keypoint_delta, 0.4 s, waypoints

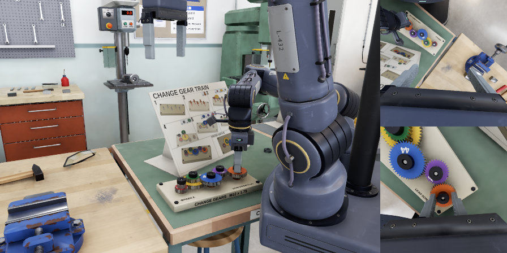R 152 384 848, 0 100 0, 13 0 99, 34. L -55 32 706, 0 100 0, -53 0 -85, 110. Base. Camera 449, 0 29 96, 100 -1 0

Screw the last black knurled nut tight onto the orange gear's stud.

R500500500519500537480500461 L500500500 B500500500
